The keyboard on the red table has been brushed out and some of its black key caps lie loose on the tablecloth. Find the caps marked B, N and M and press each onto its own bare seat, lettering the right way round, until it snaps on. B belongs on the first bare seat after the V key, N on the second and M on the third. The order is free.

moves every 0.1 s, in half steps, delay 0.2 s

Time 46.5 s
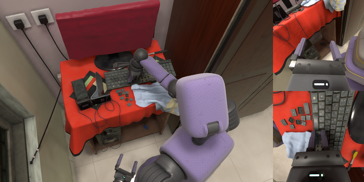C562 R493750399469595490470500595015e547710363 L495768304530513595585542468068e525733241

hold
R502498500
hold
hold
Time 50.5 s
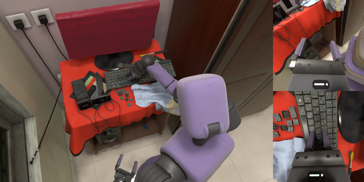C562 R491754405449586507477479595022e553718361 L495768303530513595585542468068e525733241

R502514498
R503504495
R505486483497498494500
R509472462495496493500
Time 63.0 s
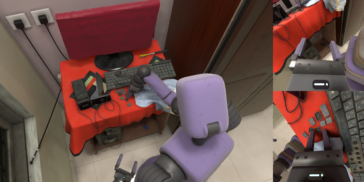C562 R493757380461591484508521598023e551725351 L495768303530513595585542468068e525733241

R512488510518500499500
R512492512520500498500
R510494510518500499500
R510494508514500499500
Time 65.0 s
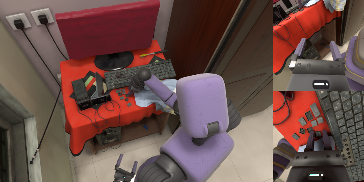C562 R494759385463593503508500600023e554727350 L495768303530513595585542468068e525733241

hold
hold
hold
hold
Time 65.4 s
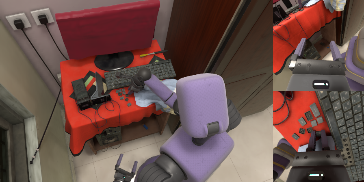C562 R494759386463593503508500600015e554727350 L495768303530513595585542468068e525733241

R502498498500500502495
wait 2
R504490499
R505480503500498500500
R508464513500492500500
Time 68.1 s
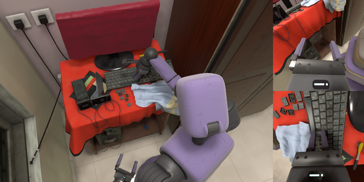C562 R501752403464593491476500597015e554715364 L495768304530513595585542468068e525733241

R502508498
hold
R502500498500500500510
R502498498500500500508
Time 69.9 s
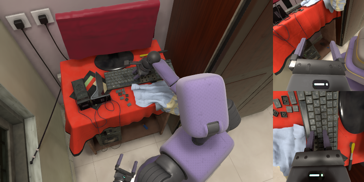C562 R500752406452588504477482596023e558720361 L495768303530513595585542468068e525733241

R500514498
R502516498
R502520498
R502522498
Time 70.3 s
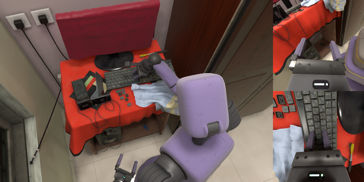C562 R499754407450586507477479595022e559721361 L495768303530513595585542468068e525733241

hold
hold
R502514498
R500500498500500498540
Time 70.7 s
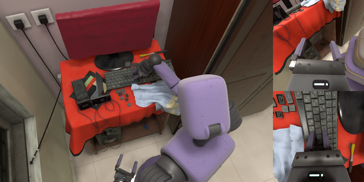C562 R500754407450586507478479595022e558721361 L495768303530513595585542468068e525733241

R495476495500500498540
R486450490497500494540e488478514
R467436478490500488536
R451436467483502483500
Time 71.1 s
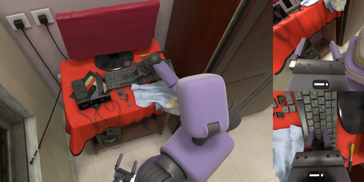C562 R499753407451587506477480595032e558721361 L494768304530513595585542468068e525733241

R447444465482502481500
R454454470484500483500
R470468479490500490500
R485480487495500495500
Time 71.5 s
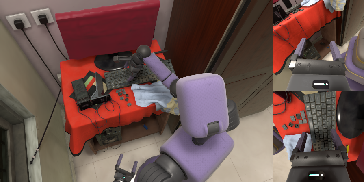C562 R489740401461592497477493597068e547709364 L495768304530513595585542468068e525733241

R495490493498500498500
hold
hold
hold
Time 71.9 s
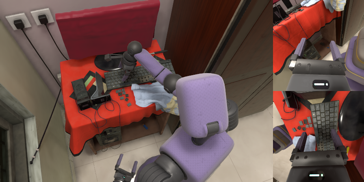C562 R484735398467594492476500597068e541701364 L495768303530513595585542468068e525733241

hold
hold
hold
hold
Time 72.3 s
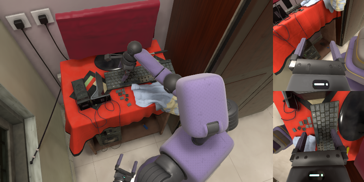C562 R484735398467594492476500597068e541701364 L495768303530513595585542468068e525733241

hold
hold
hold
hold
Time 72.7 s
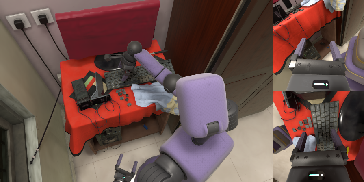C562 R484735398467594492476500597068e541701364 L495768303530513595585542468068e525733241

done
